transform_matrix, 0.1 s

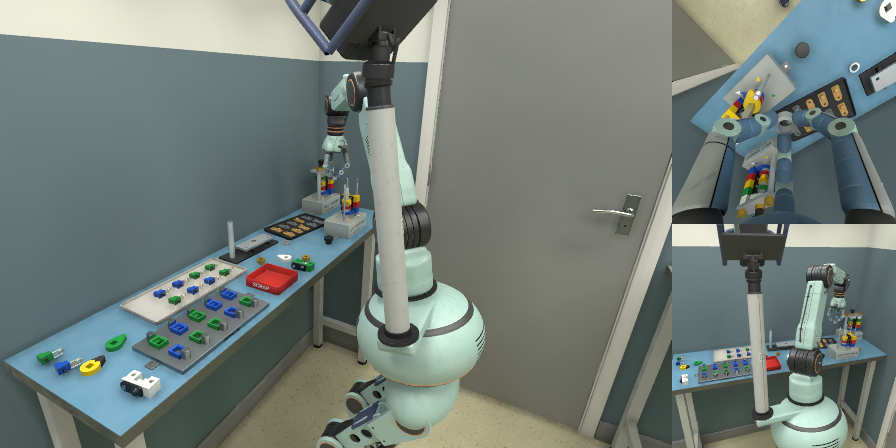R 351 -373 242, 0 0 -100, 94 33 0, 20, tips 0 -16 146, 16 10 146, -16 10 146. Base. Camera -291 897 597, 41 -84 -36, -89 -45 3
matrix: -0.329 0.944 0.001 0.351 0.944 0.329 0.003 -0.373 0.003 0.002 -1.000 0.242; gripper: 0.020; thumb: 0.000 -0.016 0.146; index: 0.016 0.010 0.146; middle: -0.016 0.010 0.146
base: 0.000 0.000 0.000

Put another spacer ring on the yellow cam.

matrix: -0.312 0.950 0.001 0.334 0.950 0.312 0.003 -0.418 0.003 0.002 -1.000 0.270; gripper: 0.006; thumb: 0.000 -0.001 0.138; index: -0.003 -0.002 0.135; middle: 0.004 -0.003 0.134
